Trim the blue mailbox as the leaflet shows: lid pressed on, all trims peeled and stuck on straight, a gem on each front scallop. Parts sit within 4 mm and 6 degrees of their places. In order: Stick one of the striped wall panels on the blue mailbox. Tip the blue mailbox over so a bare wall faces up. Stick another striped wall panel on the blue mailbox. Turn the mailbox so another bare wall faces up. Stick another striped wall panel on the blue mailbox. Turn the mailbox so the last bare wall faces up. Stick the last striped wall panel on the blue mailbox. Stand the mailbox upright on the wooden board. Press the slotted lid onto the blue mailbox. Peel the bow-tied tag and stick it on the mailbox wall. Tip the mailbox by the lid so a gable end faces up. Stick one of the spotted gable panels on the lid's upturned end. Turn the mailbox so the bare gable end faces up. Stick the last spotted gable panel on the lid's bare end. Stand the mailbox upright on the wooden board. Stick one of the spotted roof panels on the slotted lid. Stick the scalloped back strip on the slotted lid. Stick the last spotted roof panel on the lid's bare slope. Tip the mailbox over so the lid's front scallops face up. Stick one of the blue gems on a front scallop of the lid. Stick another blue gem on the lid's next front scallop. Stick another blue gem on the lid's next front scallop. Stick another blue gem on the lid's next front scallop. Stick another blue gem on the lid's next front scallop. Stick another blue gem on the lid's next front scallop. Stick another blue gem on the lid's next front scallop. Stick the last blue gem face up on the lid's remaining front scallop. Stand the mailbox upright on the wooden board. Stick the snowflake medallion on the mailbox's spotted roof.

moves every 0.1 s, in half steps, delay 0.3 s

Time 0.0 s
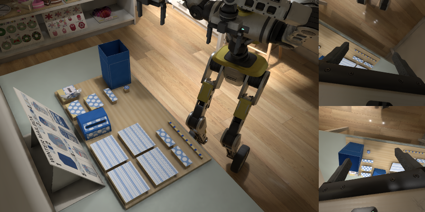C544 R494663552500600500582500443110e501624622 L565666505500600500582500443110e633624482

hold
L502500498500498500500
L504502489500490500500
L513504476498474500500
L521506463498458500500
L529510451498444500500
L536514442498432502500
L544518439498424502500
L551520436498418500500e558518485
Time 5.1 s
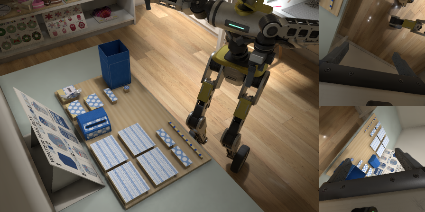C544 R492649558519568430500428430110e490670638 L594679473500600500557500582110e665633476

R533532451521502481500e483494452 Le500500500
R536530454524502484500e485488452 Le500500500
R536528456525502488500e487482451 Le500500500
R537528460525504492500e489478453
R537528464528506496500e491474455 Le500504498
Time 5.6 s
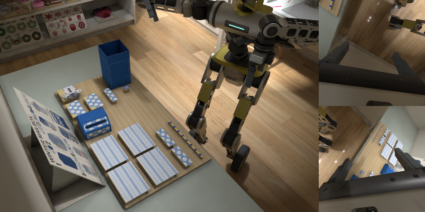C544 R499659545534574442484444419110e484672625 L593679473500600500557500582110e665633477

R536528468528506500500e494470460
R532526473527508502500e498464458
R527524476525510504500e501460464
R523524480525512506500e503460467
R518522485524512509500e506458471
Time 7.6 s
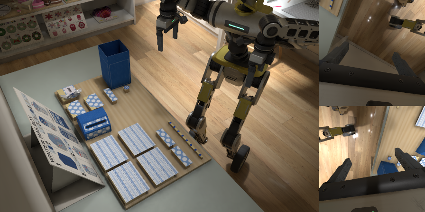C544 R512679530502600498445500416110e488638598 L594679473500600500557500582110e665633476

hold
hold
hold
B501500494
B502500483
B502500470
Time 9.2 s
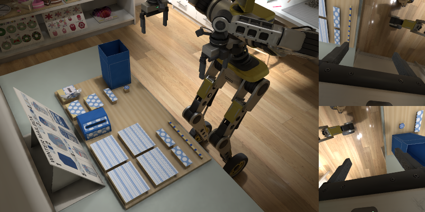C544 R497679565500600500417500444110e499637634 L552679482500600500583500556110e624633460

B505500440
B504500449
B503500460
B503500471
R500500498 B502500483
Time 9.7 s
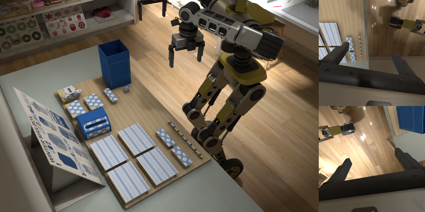C544 R495679591500600500406500467110e514637658 L528679497500600500594500533110e590633457

R499500496 L502500498 B503500494
B511500500
L500500498 B525500501
B539500500
B550500500
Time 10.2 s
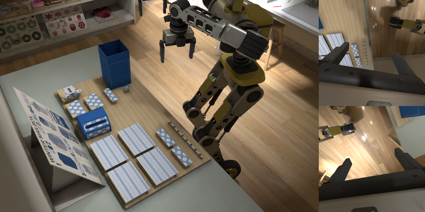C544 R495679598500600500403500474110e521637665 L521679502500600500597500526110e578633458

B557500500
B560500499
B558500499
B553500500
B543500500
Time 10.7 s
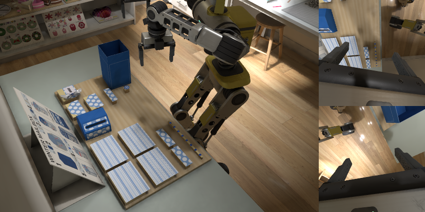C544 R471679592500600500403500474110e500637659 L497679495500600500597500526110e557633453

B531500500
R504498501500500502500 B516500500
B505500504
B500500516
B502500534
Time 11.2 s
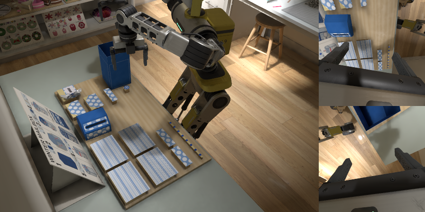C544 R449680586501600500403501474110e475637652 L474679489500600500597500526110e532633446

R497500496 L499502496 B504500550
L499502496 B506500560
B506500565
B506500564
B505500556
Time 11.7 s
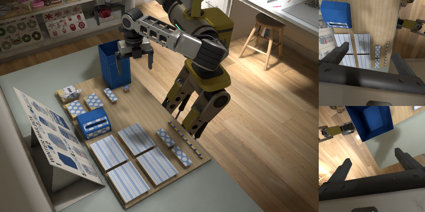C544 R445679573500600500407500463110e465636644 L481679480500600500593500537110e541633444

B504500544
B503500528
B501500512
R500500502 L498500502
hold
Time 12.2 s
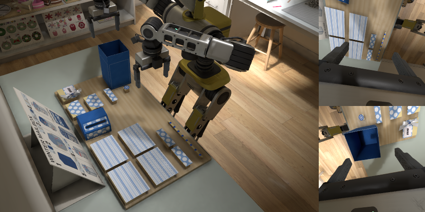C544 R442679551500600500416500446110e447636622 L496679467500600500584500554110e564633443

R500500502
hold
hold
R500502500500500500460 L500502500500500500460
R494514499500502500460 L500514498499500504460
R485530496500504500460 L497532496495500509460
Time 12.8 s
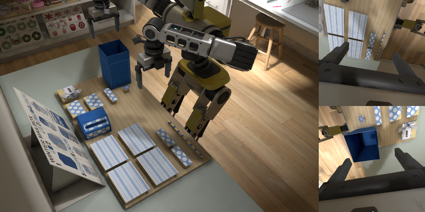C544 R442679549500600500417500444110e446637620 L498679466500600500583500556110e566633443

R479550495500508500475 L495558495490500514460
R475564494500510500500 L493580493487500520468
R481558495500508500500 L493598493483500525500e524534482
R488542498 L493608491482500527500e520536483
R494520499500502502500 L493610491480500529500e512540484
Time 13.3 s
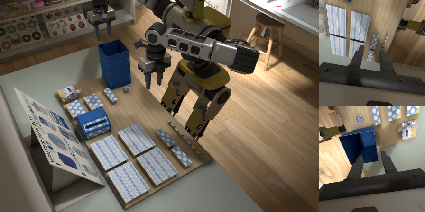C544 R440685548500600500415500447045e444639620 L498686465494600496583507555029e568636442

L491610491482500529500e502544484
R500500500500500500500 L488608490482500529500e489560481
R500500500 L486606488482500529500e487586478
L484598488482500527500e485592480
L484586486483500523500
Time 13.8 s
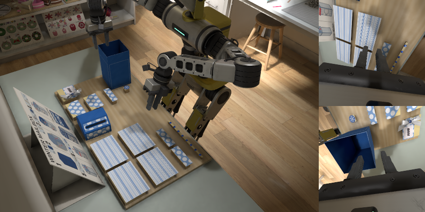C544 R437695548499600500413499451044e442643620 L496712463472594481578533552021e571647437

L488564490488500518500e491558493
L491540493494500511500e499546496
L495518495497500507500e504530499
L497506496498500502500e502510500
hold
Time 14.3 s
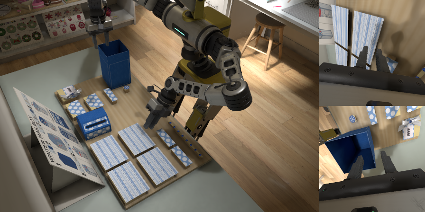C544 R437695548500600500413500451044e442643620 L492739460451581467567559545021e567667433

L500500500
R500502500
R500508500 L498502498
R500518500 L495506497
R500532502 L493510495
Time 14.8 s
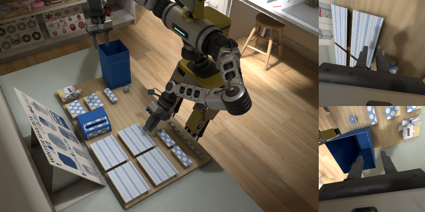C544 R437695548499600500413500451044e442642620 L491741460449579466566561544021e568670433

R500542502 L491514495
R500546500 L489516494
R500544500e496510499 L491516493
R500534500 L493512495
R500522500500500500460 L495508497500500500479
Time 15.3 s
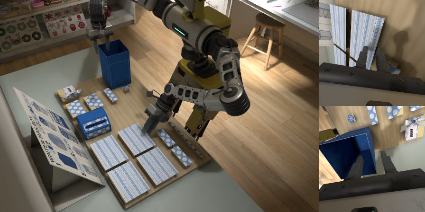C544 R437702548500600500413500451044e441645620 L489744459449579466566561544021e566671433

R500512500500500500460
R500504500500500500466
L496498499
hold
hold
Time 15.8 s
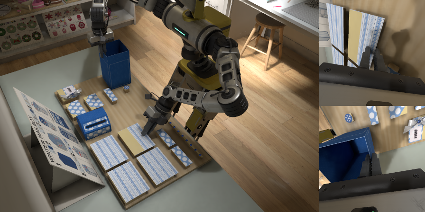C544 R437709548499600500413500451002e440647619 L488746458449579466566561544011e565672433

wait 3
L498498500500500500500
R500498500
R500492500 L500496500
R500482500500498498500 L500492500
R504464497499496492500 L500482500
R511446490498490484500 L500470500
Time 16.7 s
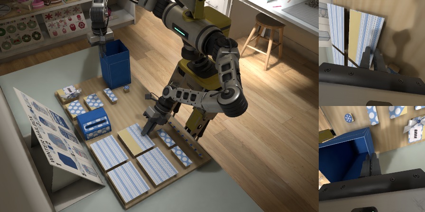C544 R437709548500600500413500451002e440647620 L488746458448579466565562544010e565672433

R523436476493482469500 L496458499
R531438461489474455500 L495464497
R542458443484466444500 L486456490
R553482432479464436500e479530438 L482450486e503466504
R558512429474464435500e477550437 L480440487501508494500e507458505
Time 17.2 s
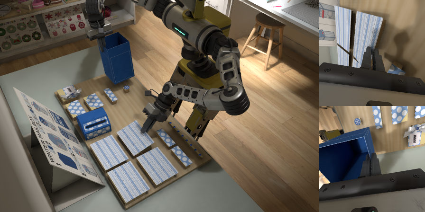C544 R439698546513599498418509444002e441645618 L487740457448578465565563543006e566670433

R561536430468466436500e477572439 L483430494502518488500
R561554436464470435500e480594446 L489418508503536479500
R558564443460476435500 L495408521502554473500
R557568451458480435500 L504402540506570473500
R557568459456484438500 L512402555508582473500
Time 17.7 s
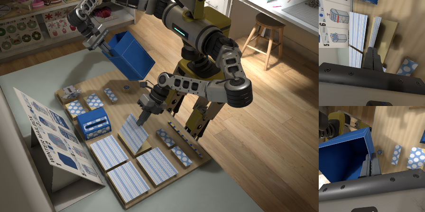C544 R453696528565575492454532417002e435656602 L483725455449580469570559540000e568661433

R554564468457488444500e519608461 L514404571511588476500
R547558477462492449500e525594464 L516410583514590482500
R534542485472496462500 L520420592517590489500
R521526491482498476500 L523432602519590495500
R510512497490500489500 L525448612522590501500
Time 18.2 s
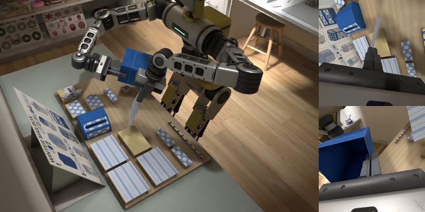C544 R467712516596527488484516403002e436686590 L483702464458591500591541494000e572649436

L525462616527588506500e454506501
L525480618530586514500e449518499
L525498618533582519500e445532498
L523520604535574521500e447546498
L521534586533562519500
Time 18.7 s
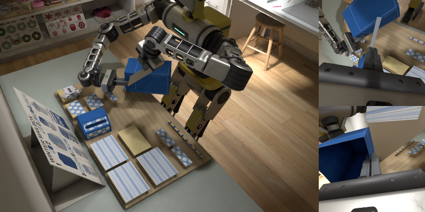C544 R473720513599499488488500401002e440698585 L490682494483587545555547430000e562647437

R500500500 L515540560527544516500
L511536537518528512500
L507526517509514505500
L501516506502504502540
L500508500500500500540
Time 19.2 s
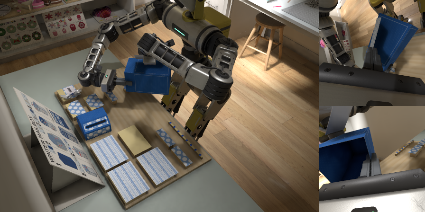C544 R473720513599500488488500401002e440698585 L495686519506569572498572431000e549659437

L500504498500500500536
hold
L500500500498500500500
L500504500492498501500
L500508500484498502500
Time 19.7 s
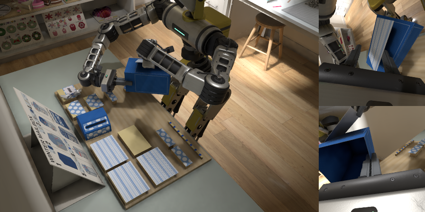C544 R473720513599500488488500401002e440698585 L496690521508566574492575434055e548662436

L500514500472500502500
L500520498462500504500
L500524498454500505500e470438527
L500524498448500506500
L499524496446500506500
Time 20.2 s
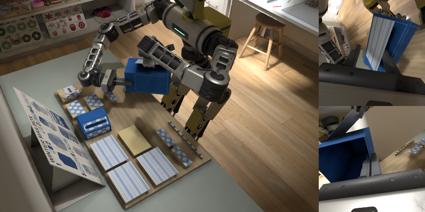C544 R473720513599500488488500401002e440698585 L496692521507575566492566425055e546658438

L499524496446500506500
L499522494450500505500
L499518494456500504500
L499512496468500505500e474458546
L500508498480500503500
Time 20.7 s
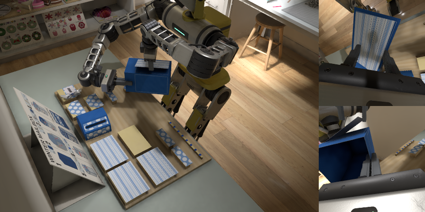C544 R473720513599500488488500401002e440698585 L496699520503597525489525404055e536642448

L500504498490500501500
hold
hold
hold
L502502500
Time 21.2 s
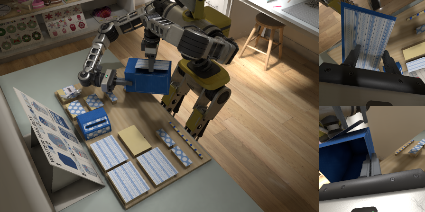C544 R473720513599500488488500401002e440698585 L496702519500600498489498401055e530632458

L502506500
L502510500
L500514500
L500516500
L500514500
L500510500
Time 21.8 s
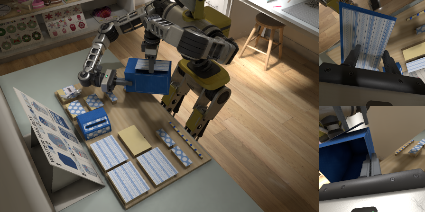C544 R473720513599500488488500401002e440698585 L496703519499600498489498401055e529633458

L500506500
hold
hold
L500496498
L499486494498496500500
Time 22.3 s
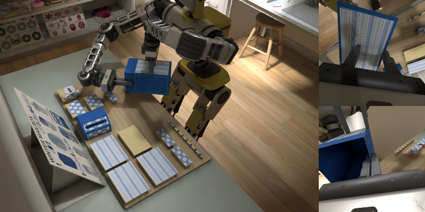C544 R473720513599501488488500401002e440698585 L496706519500600499489499401055e528634458

L495470479497486505500
R500500500502500500500 L490460459497472508466
R500500500514500498500 L490464433496454513500e563482473
R500500502528500496500 L493476410494442517500e578486466
R501500506550500495500 L499496395495434521500e587500457
R501502506570498494500 L506516388497430523500e588516455
